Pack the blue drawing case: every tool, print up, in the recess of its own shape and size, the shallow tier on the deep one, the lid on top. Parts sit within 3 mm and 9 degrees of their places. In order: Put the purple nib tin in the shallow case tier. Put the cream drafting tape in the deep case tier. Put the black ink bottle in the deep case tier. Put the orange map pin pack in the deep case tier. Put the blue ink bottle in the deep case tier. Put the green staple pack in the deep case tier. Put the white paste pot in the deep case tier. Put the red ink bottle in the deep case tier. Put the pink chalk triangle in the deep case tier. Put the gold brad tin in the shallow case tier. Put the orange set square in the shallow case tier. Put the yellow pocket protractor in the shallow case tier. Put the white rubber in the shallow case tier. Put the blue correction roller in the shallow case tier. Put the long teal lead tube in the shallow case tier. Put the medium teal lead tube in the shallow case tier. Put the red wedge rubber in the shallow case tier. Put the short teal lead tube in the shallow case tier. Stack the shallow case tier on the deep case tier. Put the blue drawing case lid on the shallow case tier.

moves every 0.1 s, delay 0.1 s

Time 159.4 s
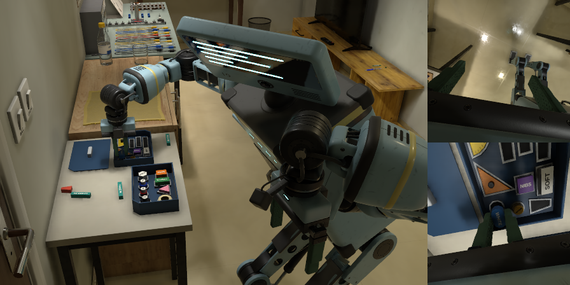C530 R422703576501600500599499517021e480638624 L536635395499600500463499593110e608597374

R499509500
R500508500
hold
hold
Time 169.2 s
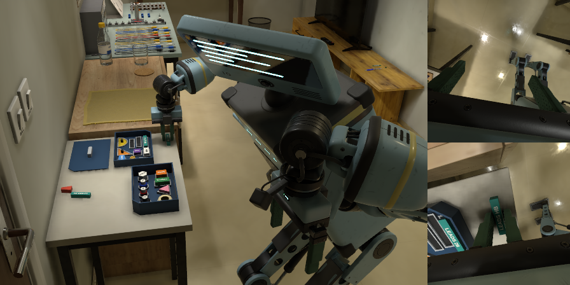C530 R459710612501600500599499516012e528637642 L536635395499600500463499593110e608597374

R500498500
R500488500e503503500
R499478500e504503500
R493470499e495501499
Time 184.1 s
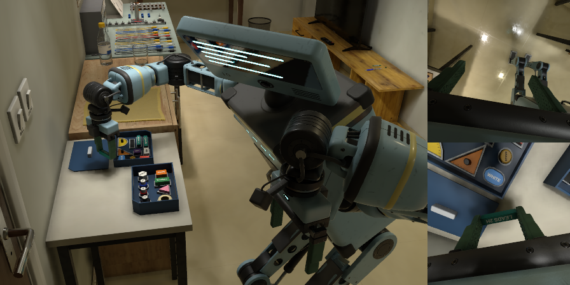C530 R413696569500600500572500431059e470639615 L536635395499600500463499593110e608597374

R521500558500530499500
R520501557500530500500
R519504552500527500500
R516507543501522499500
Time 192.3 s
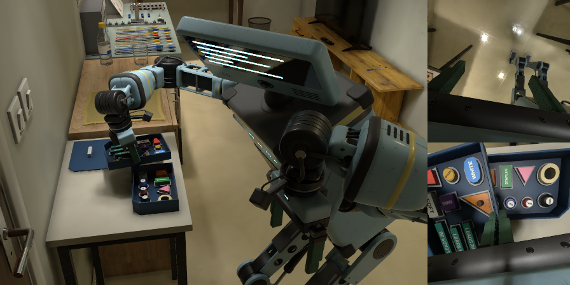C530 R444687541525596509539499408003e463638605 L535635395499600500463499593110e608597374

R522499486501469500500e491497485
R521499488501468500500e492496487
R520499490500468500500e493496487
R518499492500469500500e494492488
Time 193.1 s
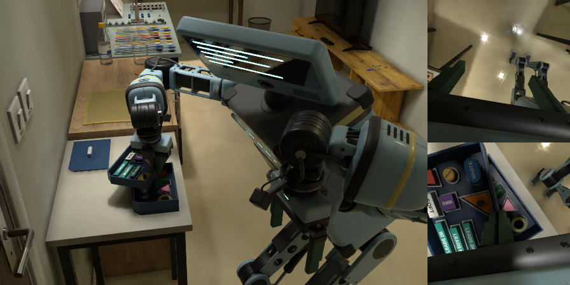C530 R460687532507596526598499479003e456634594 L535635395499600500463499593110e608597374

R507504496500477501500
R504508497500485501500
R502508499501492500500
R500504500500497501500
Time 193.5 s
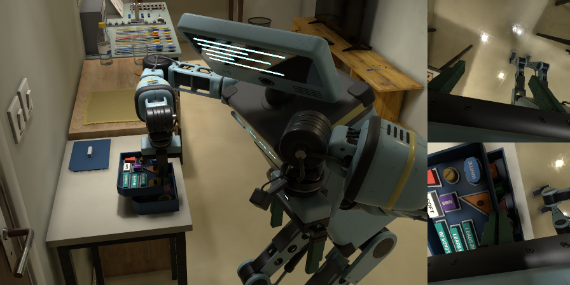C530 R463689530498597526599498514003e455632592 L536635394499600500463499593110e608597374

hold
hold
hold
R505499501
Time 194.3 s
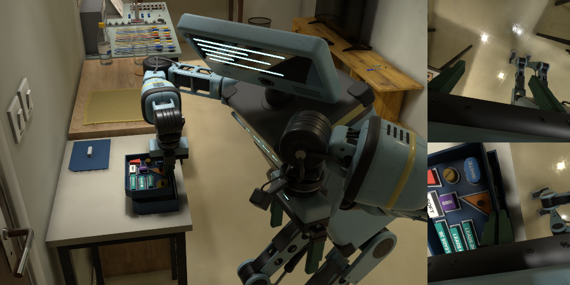C530 R469691532496597526599500517003e456633593 L536635395499600500463499593110e608597374

R506504502501500501500
R502505500
R501506500
R500508500
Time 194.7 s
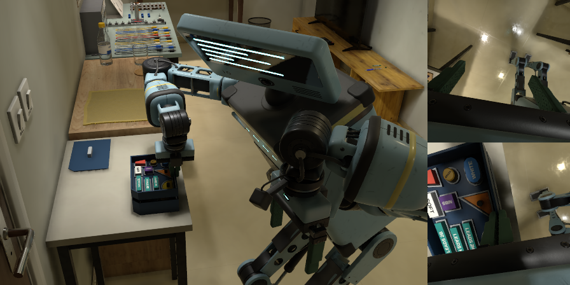C530 R472694532495596526599500517003e455634592 L535635395499600500463499593110e608597374

R500508500
R500505500
hold
hold
R500499500
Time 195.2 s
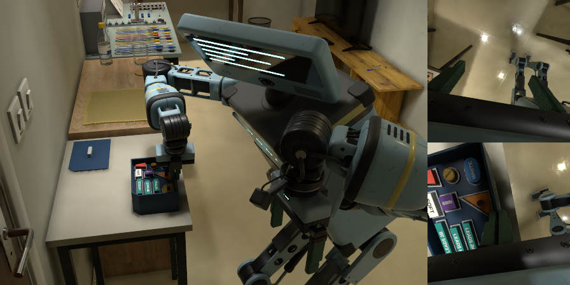C530 R472696533495596526599500517003e455636592 L536635395499600500463499593110e608597374

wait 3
R500500500500500500510
R500500500500500500505
R500496500
R500487500
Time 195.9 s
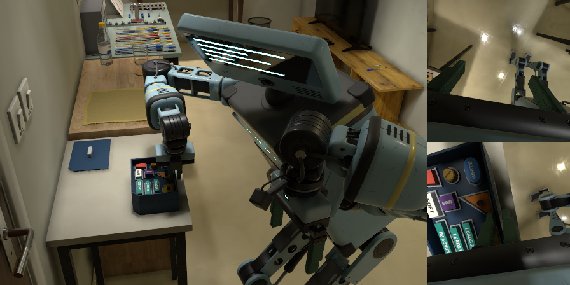C530 R472696533496596526599500517013e455636592 L536635395499600500463499593110e608597374

R497481502500500500523
R491482506499500500500
R481487513
R467494522499500499500
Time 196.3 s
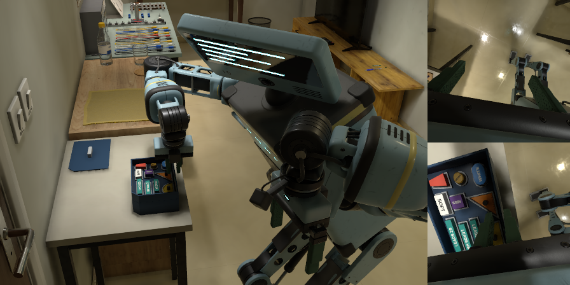C530 R470690534495597526599500517025e457633595 L536635394499600500463499593110e608597374

R456499529498500499500
R449501534498500499500
R447501536498500500500e522499530
R446501536498500500500
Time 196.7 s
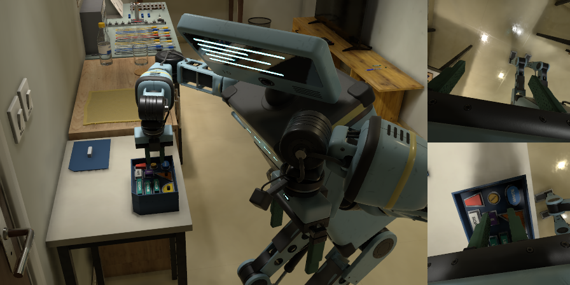C530 R453688545497597523599499517030e465634608 L536635395499600500463499593110e608597374

R446500536498500500500
R446500536498500500500
R447501536498500500500
R446501536498500500500
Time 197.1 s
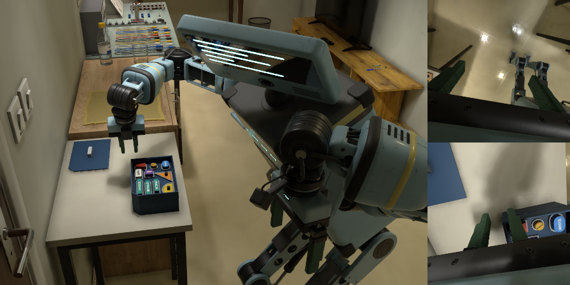C530 R431689561498598519599499516030e471634616 L536635395499600500463499593110e608597374

R446501535498500500500e495497495
R446504535498500500500
R448509533498500500500
R454522530498500500500
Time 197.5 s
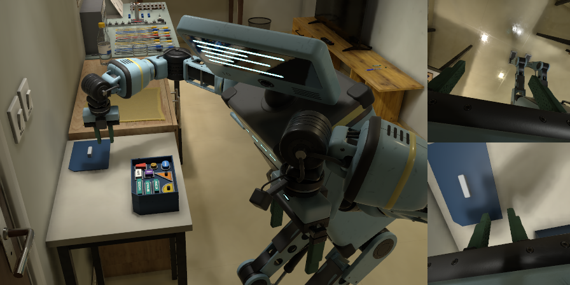C530 R408689576499599516599498516030e469634614 L536635395499600500463499593110e608597374

R463529523
R477526513
R489517505500500501500
R496508501
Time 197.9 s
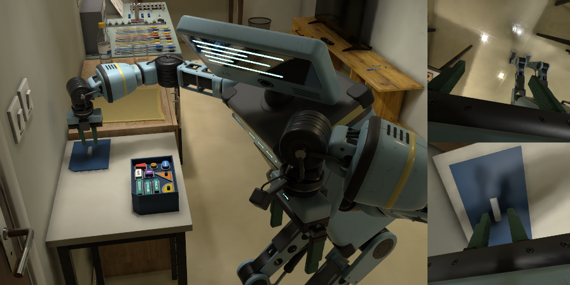C530 R392699587500599514599498516030e464637607 L535635395499600500463499593110e608597374

hold
hold
R500507499
R501514499500500501500
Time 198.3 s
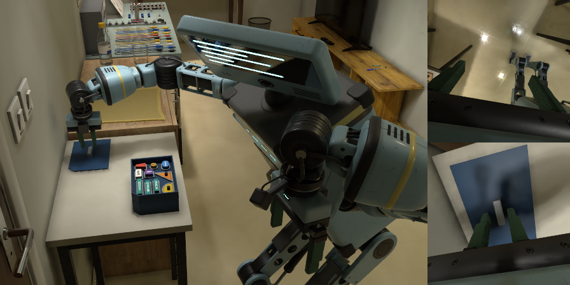C530 R391701588499599514599499516030e463638606 L536635395499600500463499593110e608597374

R501517499
R500515500
R499510500
R500504500500500500470
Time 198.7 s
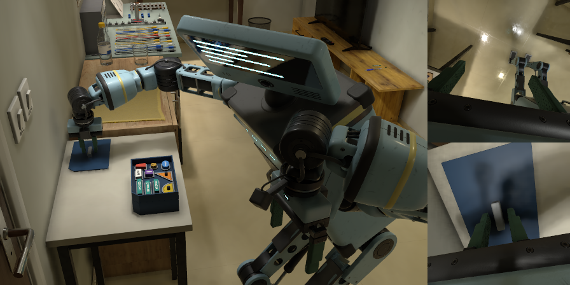C530 R391707587498599514599500516030e463640606 L536635395499600500463499593110e608597374

R500501500
hold
hold
R501499499
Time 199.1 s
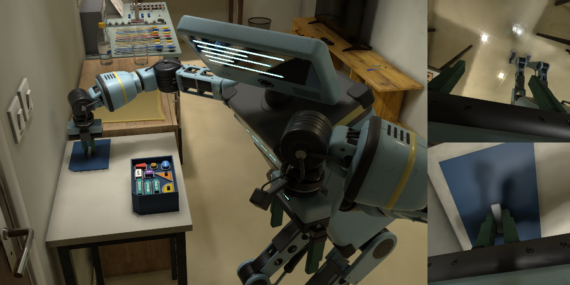C530 R391708587498599514599500516013e463641606 L536635395499600500463499593110e608597374

R506491494
R512478486
R523460474
R534447462
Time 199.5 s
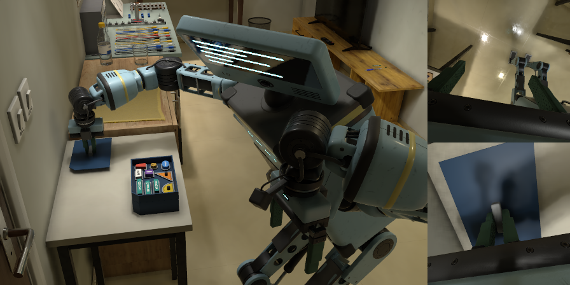C530 R394705585498599514599500516013e464639608 L535635395499600500463499593110e608597374

R541448455e507481508
R543459453
R543476452
R544492452
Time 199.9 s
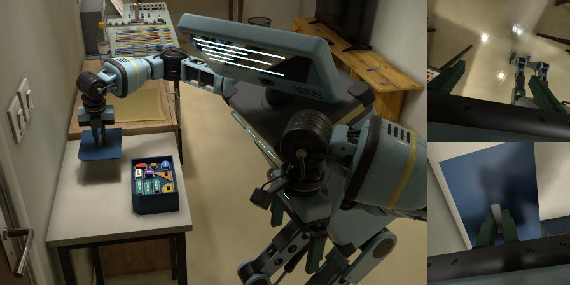C530 R410684566497599514599500516013e467632611 L536634395499600500463499593110e609596374

R545498451500499499500
R545499450e488497484
R545500450e486496480
R544500451e484495475
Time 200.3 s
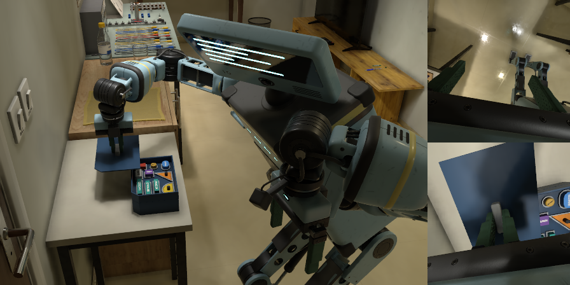C530 R428682546498599514599500517013e464631607 L536635395499600500463499593110e608597374

R539502456
R533506463
R523508475499500499500
R512508487
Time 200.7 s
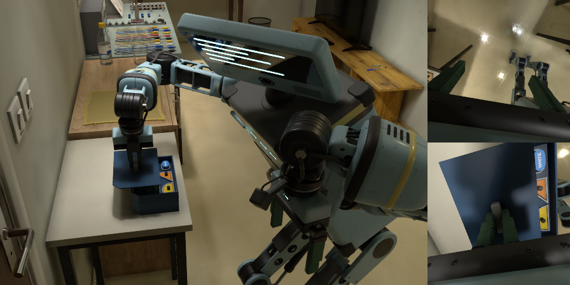C530 R445683527498599515599499517013e457630595 L536635395499600500463499593110e608596374

R505506495
hold
hold
hold
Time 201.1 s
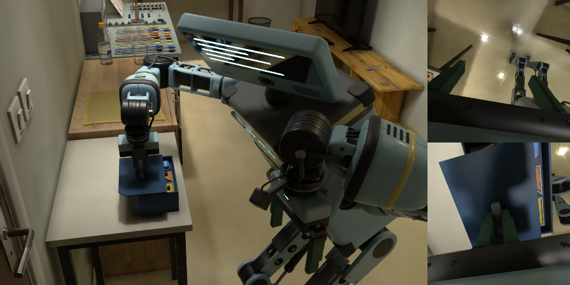C530 R448685524499599514599499517013e456632593 L536635395499600500463499593110e608596374

R504500506
R510501512
R515501518
R517502519
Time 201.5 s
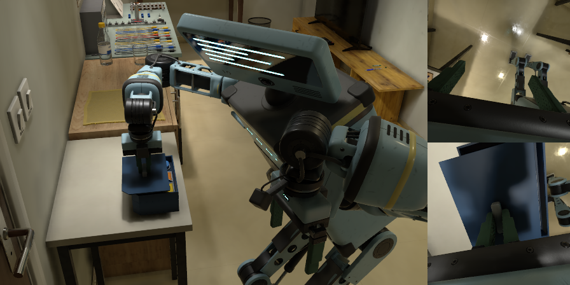C530 R451686527499599514599499517013e457632595 L535635395499600500463499593110e608597374

R512503514
R506505506
R502506502
R500507500
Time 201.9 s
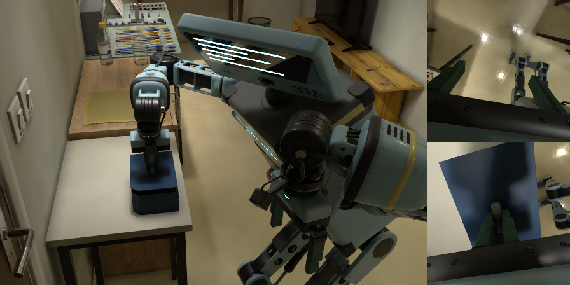C530 R455687532499599514599499517013e460633601 L536635395499600500463499593110e608597374

R500508500
R500508500
R500505500e500499500
hold
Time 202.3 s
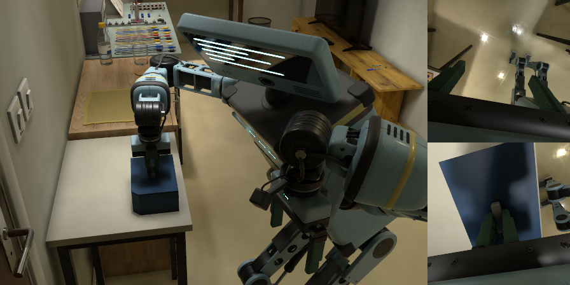C530 R455691532499599514599499517013e460634601 L536635395499600500463499593110e608597374

hold
R500501500500499500510
R500501500500499500509
hold
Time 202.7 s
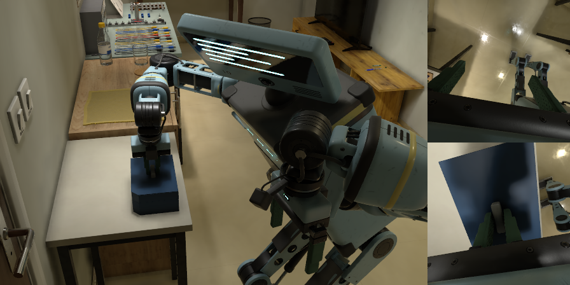C530 R455691532499599514598499517023e460634601 L536635395499600500463499593110e608597374

hold
R500498500
R500490500
R499480501500500500540
R497463506500500500540
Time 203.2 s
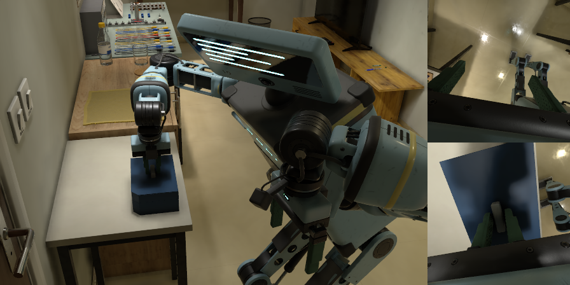C530 R455689532499599514598499518022e460633601 L536635395499600500463499593110e608597374

R494449514500501500540
R489445528500500500532
R483452540e522486528
R479468549e526494531
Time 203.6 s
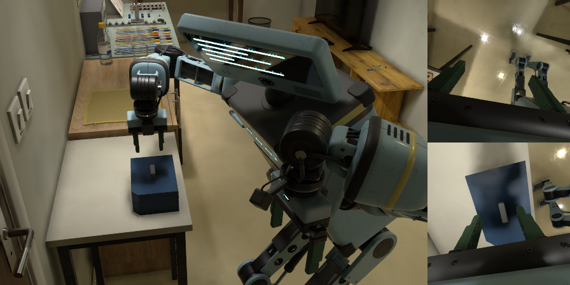C530 R452670538498599514598499517066e464627606 L536635394499600500463499593110e608597374

R478484551e527502531
R480495547
R483499539
R489501525
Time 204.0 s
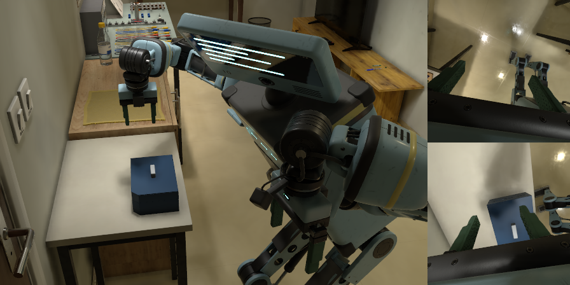C530 R444661559499599513598499518070e475627619 L536635395499600500463499593110e609596374

R494500514
R498500505
hold
hold
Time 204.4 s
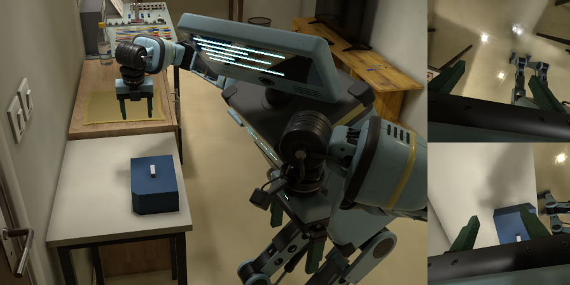C530 R441661566499599513598499518070e479628622 L536635395499600500463499593110e608596374

hold
hold
hold
hold
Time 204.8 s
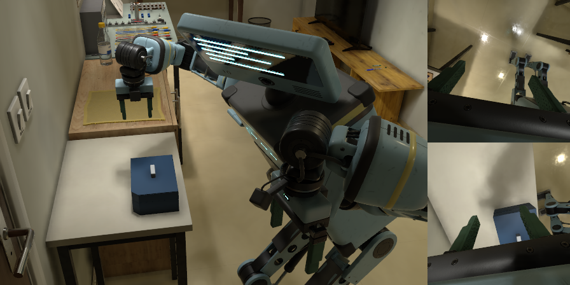C530 R441661566499599513598499518070e479628622 L536635395499600500463499593110e608596374

hold
hold
hold
hold
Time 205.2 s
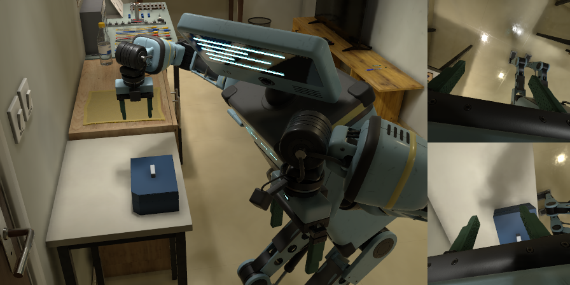C530 R441661566499599513598499518070e479628622 L536635395499600500463499593110e608596374

done
